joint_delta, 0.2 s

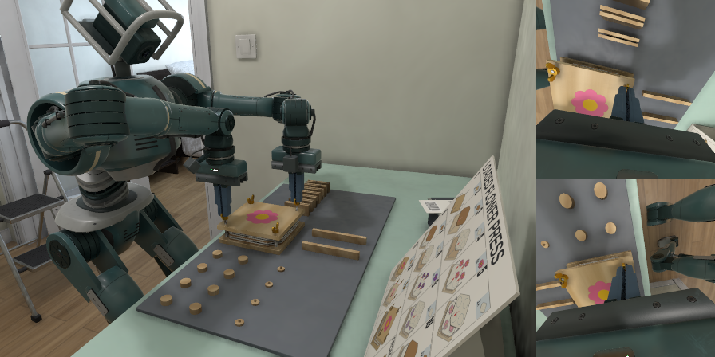R joints 108 29 -106 121 -80 77 -2, 345 -72 850, 1 -1 -100, -100 -1 -1, 3. L joints 85 22 -80 90 85 -98 -23, 476 57 853, 0 0 -100, 100 0 0, 3. Torso joints 269. Base. Camera 818 -813 1232, -41 85 -33, 91 42 -4

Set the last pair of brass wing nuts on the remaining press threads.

R498498498498497498505497 L495504499505494507500497
